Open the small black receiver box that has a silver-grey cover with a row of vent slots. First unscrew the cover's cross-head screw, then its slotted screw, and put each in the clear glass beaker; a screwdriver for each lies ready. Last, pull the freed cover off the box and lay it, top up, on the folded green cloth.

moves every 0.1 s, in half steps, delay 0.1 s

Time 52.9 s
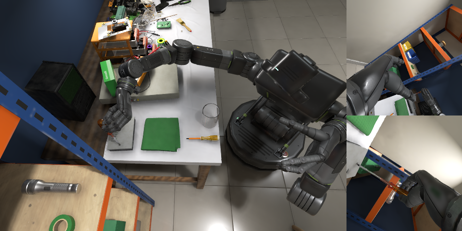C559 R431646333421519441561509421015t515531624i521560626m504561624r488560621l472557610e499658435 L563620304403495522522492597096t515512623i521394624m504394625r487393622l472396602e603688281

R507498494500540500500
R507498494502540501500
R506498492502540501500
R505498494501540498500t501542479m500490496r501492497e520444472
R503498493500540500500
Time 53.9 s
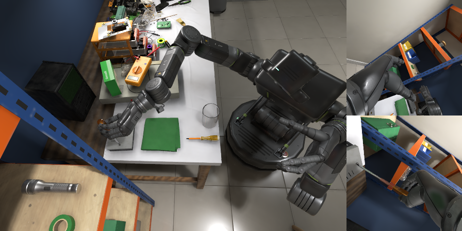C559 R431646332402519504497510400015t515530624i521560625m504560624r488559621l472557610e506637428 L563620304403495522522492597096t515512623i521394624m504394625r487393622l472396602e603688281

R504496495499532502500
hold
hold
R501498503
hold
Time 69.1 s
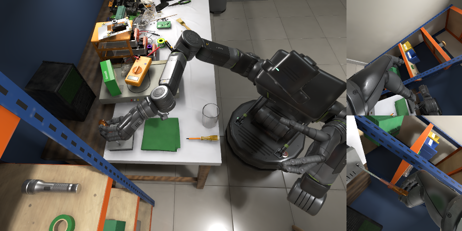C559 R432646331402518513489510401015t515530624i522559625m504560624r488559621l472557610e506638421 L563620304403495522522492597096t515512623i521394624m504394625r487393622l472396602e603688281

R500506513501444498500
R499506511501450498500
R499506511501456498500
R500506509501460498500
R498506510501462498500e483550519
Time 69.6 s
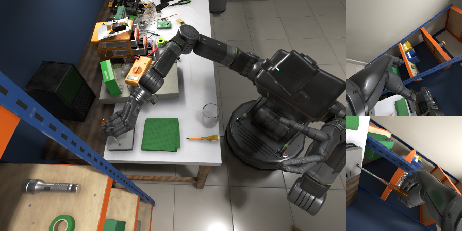C559 R432646332406518473529510405015t515530624i522560625m504560624r487559621l472557610e504642436 L563620304403495522522492597096t515512623i521394624m504394625r487393622l472396602e603688281

R496506509500462500500i498470484r501495498e473570505
R495506511500458500500e473574497
R497506512503452499500e479568479
R496504509503446499500
R496504509500444500500
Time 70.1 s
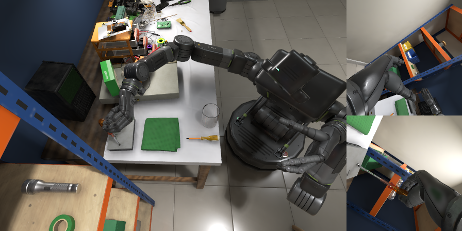C559 R432646333421519442560510421015t515530624i520560625m504560624r488559621l472557610e500655438 L563620304403495522522492597096t515512623i521394624m504394625r487393622l472396602e603688281

R497504507500446500500
R499504506500464500500
R502504501500482500500
hold
hold
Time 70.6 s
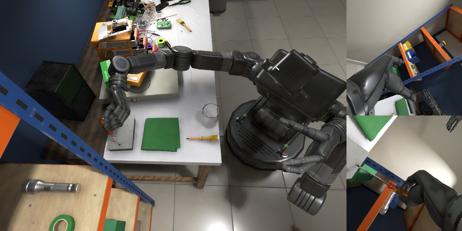C559 R432646334441518421581509442015t515530624i520560625m504560624r488560621l472557610e498659426 L563620304403495522522492597096t515512623i521394624m504394625r487393622l472396602e603688281

hold
R503502499
R503500499502502501500
R503498497502516501500
R506498496502532501500
R509500495500540500500
R510500493500542500500
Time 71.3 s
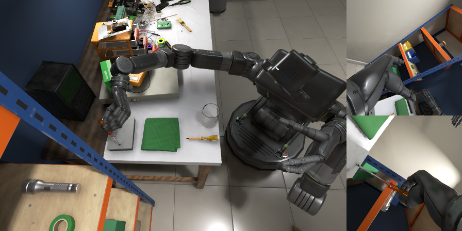C559 R431646334434519428575510434015t515530624i520560625m504560624r488559621l472557610e498659431 L563620304403495522522492597096t515512623i521394624m504394625r487393622l472396602e603688281

R508500493500542500500
R508500493502544501500
R508500493500542500500
R508500493500540500500
R506500492500538500500e520444485
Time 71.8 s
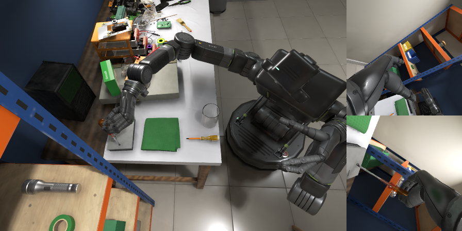C559 R432646333413519455547510412015t515530624i520560625m504560624r488559621l472557610e501651439 L563620304403495522522492597096t515512623i521394624m504394625r487393622l472396602e603688281

R505500494502538501500e513460475
R503500493502540501500e505478465
R503500493500542500500
R501500492500544500500
R502500490500544500500
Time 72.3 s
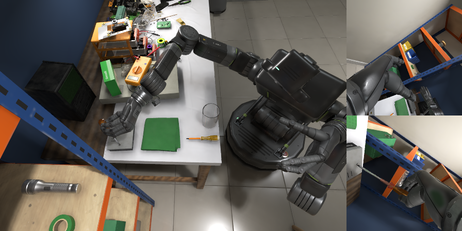C559 R432646332403519485517510402015t515530624i520560625m504560624r488559621l472557610e504641434 L563620304403495522522492597096t515512623i521394624m504394625r487393622l472396602e603688281

R502498490500544500500
R501498492500544500500
R501498494500534500500
R503498497500518500500i499470484m501491496r500496499
hold
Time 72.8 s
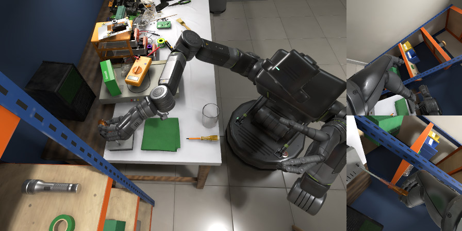C559 R432646331404519519483509402015t515530624i520560625m504560624r488559621l472557610e506637420 L563620304403495522522492597096t515512623i521394624m504394625r487393622l472396602e603688281

hold
hold
R502502501
R502506501500498500500
R502506505501480498500
R502506510503460499500
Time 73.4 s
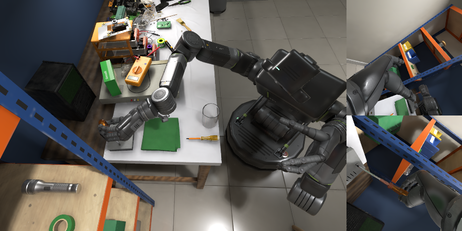C559 R432646331404518521481509402015t515530624i521559625m504560624r488560621l472557610e507637419 L563620304403495522522492597096t515512623i521394624m504394625r487393622l472396602e603688281

R500506515503446499500
R500506513501444498500e489528568
R501506512501450498500e492526551
R499506511501456498500e490532537
R498506510501460498500e486542526
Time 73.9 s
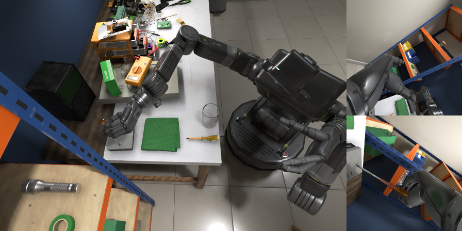C559 R432646332403518482520510402015t515530624i521560625m504560624r488560621l472557610e504642435 L563620304403495522522492597096t515512623i521394624m504394625r487393622l472396602e603688281

R498506510501460498500e478560514
R498506510501460498500e476570504
R496506509503456499500e478574490
R495506511502450501500
R495506511502444501500
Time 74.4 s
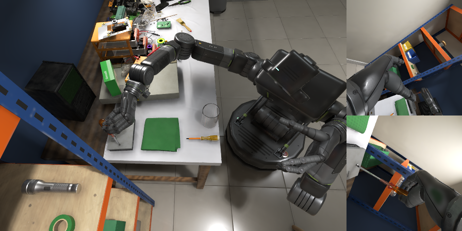C559 R432646333414519452550509414015t515530624i521560625m504560624r488560621l472557610e500654439 L563620304403495522522492597096t515512623i521394624m504394625r487393622l472396602e603688281

R495504511502444501500
R497504507500448500500
R498506504500468500500
hold
hold
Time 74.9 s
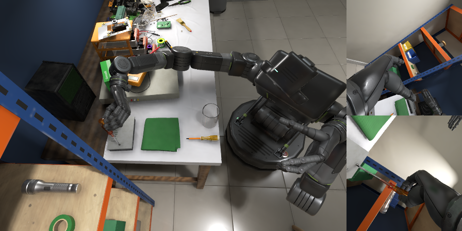C559 R432646334440518422580509441015t515530624i521560625m504560624r488560621l472557610e498660426 L563620304403495522522492597096t515512623i521394624m504394625r487393622l472396602e602688281

hold
R502502501
R502498501
hold
R503498499502502501500
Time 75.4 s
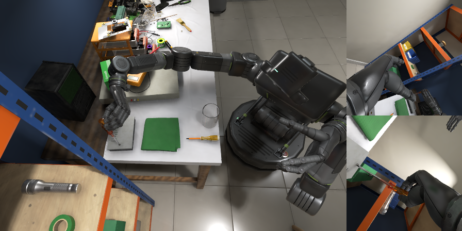C559 R432646334441518422581509441015t515530624i521560625m504560624r488560621l472557610e498660426 L563620304403495522522492597096t515512623i521394624m504394625r487393622l472396602e602688281

R505498498502514501500
R508498497502530501500
R509498495500540500500
R509498495500542500500e504494539
R508498493500542500500
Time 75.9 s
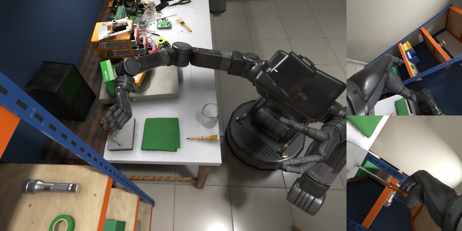C559 R432646333426519435567509426015t515530624i521560625m504560624r488560621l472557610e498660434 L563620304403495522522492597096t515512623i521394624m504394625r487393622l472396602e602687281

R508498493502542501500
R508498493502542501500
R506498492500542500500
R506500492500542500500
R506500492500542500500e511460472
